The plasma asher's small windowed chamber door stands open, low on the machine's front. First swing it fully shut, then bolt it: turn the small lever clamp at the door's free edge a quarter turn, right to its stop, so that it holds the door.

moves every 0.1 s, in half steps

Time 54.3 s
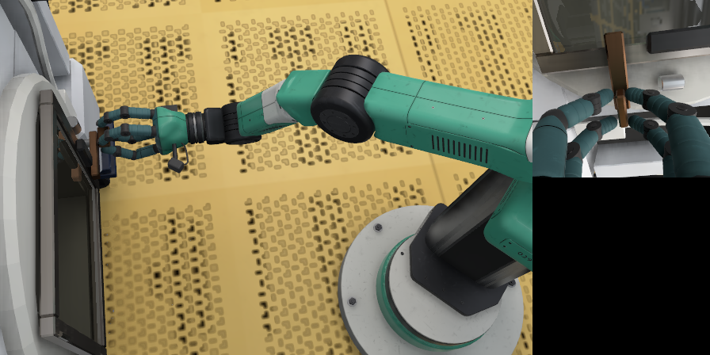C566 R444735374401500485499400509012t518485645i518513646m482516647r482487646e546674362

R501500498t500497500i500508500m500506500r500493500
R507500500t500483501i500520501m500518500r500480501
R518498503t500478501i500524501m500521500r500477501
R534496505m500517500r500481501
R545494507r500490500
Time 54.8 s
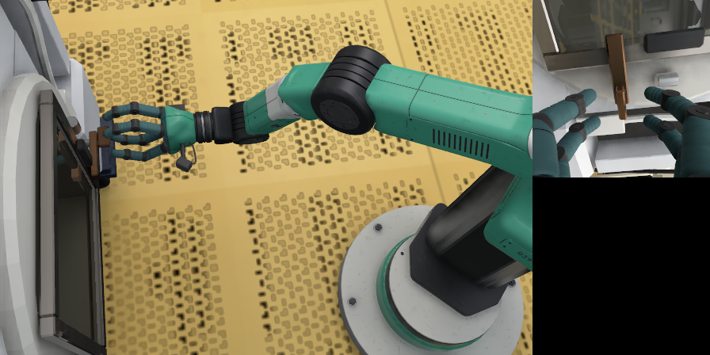C566 R449734375401500485499400509055t518464646i518535647m482536647r482465647e545671364

R557492508
R564488511
R567484511t501499500r500499500
R567480511
R564478508
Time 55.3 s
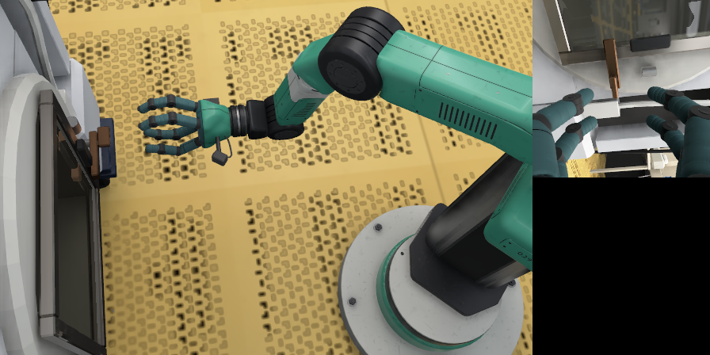C566 R466731377401500485499400509059t519462646i518537647m482538647r482462647e547660372

R558478509
R542482507
R526486505
R513492502
hold
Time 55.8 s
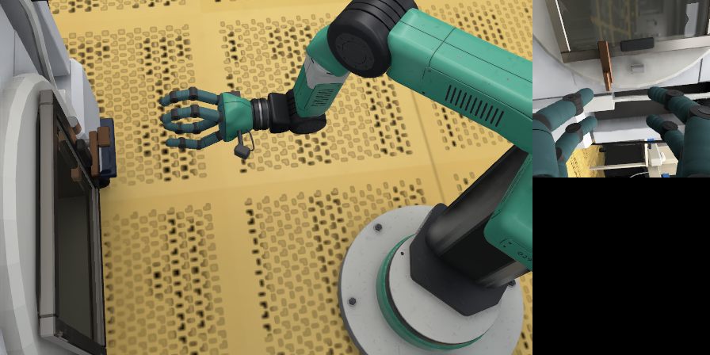C566 R474727379401500485499400509059t519462646i518537647m482538647r482462647e549653378

hold
hold
hold
hold
hold
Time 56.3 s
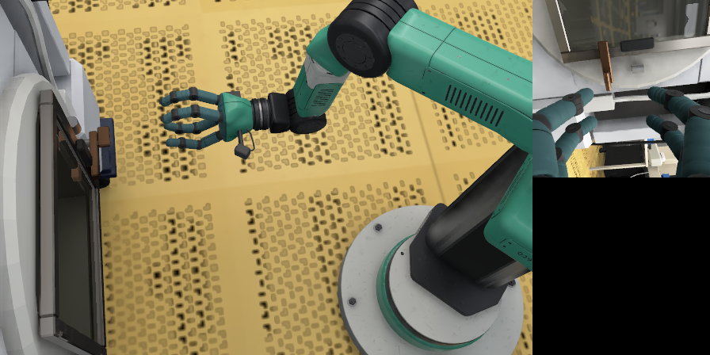C566 R474727379401500485499400509059t519462646i518537647m482538647r482462647e549653378

hold
hold
hold
hold
hold
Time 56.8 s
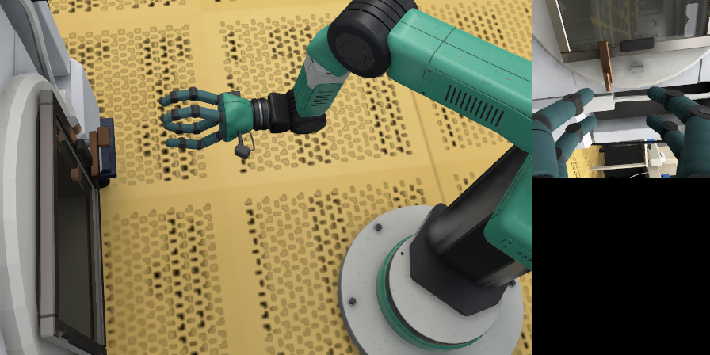C566 R474727378401500485499400509059t519462646i518537647m482538647r482462647e549653378

done
